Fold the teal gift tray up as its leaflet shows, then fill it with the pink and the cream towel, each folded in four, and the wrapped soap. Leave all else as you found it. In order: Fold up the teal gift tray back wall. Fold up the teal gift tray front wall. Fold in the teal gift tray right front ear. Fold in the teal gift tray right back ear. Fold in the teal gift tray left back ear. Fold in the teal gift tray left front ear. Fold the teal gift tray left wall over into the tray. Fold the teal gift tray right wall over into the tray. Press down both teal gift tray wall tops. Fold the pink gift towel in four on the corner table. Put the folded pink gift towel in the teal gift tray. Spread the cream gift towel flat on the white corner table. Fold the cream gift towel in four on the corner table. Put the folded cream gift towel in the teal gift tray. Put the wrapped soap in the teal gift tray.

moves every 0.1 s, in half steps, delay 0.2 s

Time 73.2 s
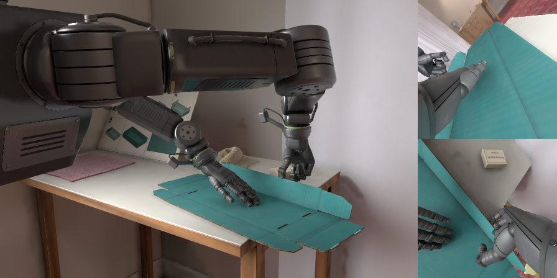C512 R546574467466584457552555565029t513511590i513568591m505537563r492534556l482533550e536503399 L508591474511599504418506557025t546413562i522379581m503371585r486378582l467397572e420515490

R500492500i500502500
R500488500t500498501i499503502
R500488500502500499500t500497503i499503504
R500490500503500497500i500502504
R499494498507502495500t500495505i500504506 Li500503504m497525520
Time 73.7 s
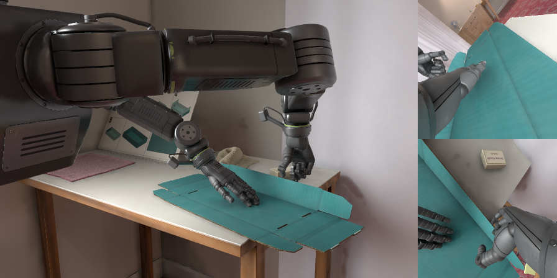C512 R546573467466584457552555565033t513509591i512572593m505537563r492534556l482533550e536502399 L508591474511599504418506557025t546413562i522379581m503371585r486378582l467397572e420515490

R497498497508502492500t500497503i500502504
R494500496509502491500t500494507i501506507
R494502496511502491500t500497504i501503504 Li500502503
R493502494511502491500t500494506i502503505
R493502494512502492500t501498503i501499503
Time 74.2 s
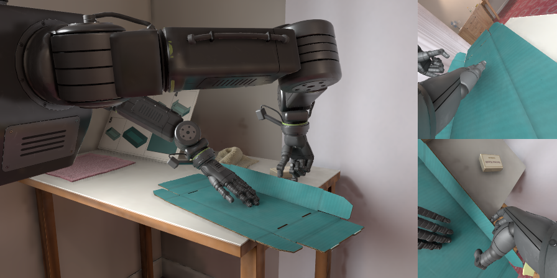C512 R545572467469587462555549567045t513502599i512581602m505537563r492534556l482533550e537501396 L508591474511599504418506557025t546413562i522379581m504371585r486378582l467397572e420515490

R490502493511502491500t501494504i501500502
R490504493511500491500t500497501i500495502
R488506492511500491500t499493499i500499500e505490476
R488506492510500493500t499498500i500495501 Li501503503
R490506493508502494500t500495499i501499500
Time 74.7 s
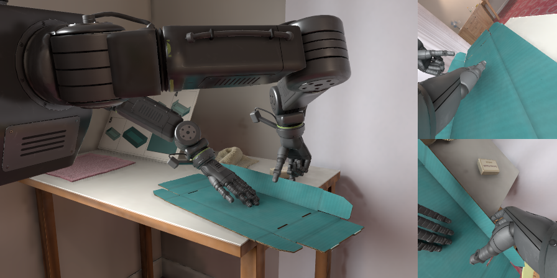C512 R544573466475592469559540570053t513495605i513584605m505537563r492534556l482533550e538500391 L508591474511599504418507557025t546413562i522379581m504371585r486378582l467397572e420515490

R494504496 Li501502502
Ri500498501 Lm496525519
Ri500496501
R497502499i500495501
Ri500494501 Lm496526519
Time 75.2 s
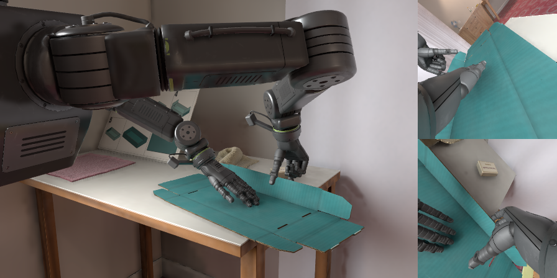C512 R543574465478594474561534571059t513490603i513585605m505537563r492534556l482533550e539499388 L508591474511599504418507557025t546413562i523379581m504371585r486378582l467397572e420515490

Li500503502
Ri500495501
hold
Ri501494501 Li500502502
Li500501501
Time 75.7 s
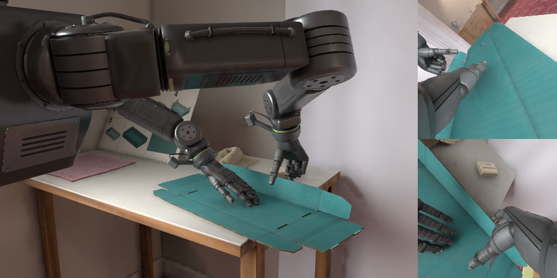C512 R543574465478594474561534571058t513489603i513582605m505537563r492534556l482533550e539499388 L508591473511599504418507557025t546413562i523380581m504371585r486378582l467397572e420515490

Ri500494502
hold
Ri500494501 Li500500501
hold
Ri500496500 Li500502502m497526520
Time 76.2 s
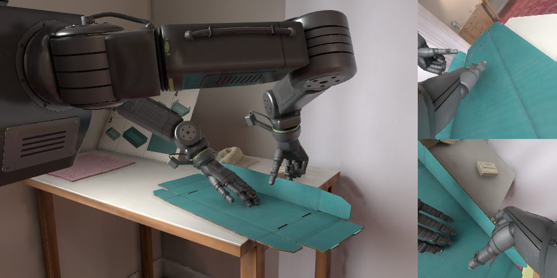C512 R543574465478594474561534571057t513489603i513580606m505537563r492534556l482533550e539499388 L508591474511599504418506557025t546413562i523380581m504371585r486378582l467397572e420515490

Ri500497501 Li500503504
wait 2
Ri500497500
Ri500498500 Li500502502
hold
Ri500499500
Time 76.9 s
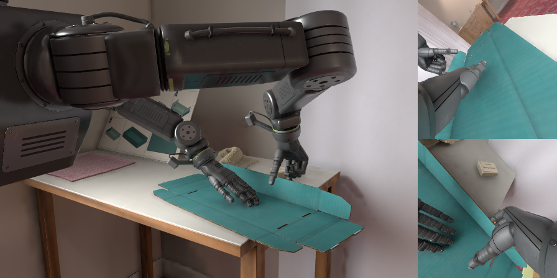C512 R543574465478594474561534571057t513489603i513580606m505537563r492534556l482533550e539499388 L508591474511599504418506557025t546413562i523379581m504371585r486378582l467397572e420515490

Li500503503
hold
hold
Lm496525520
hold
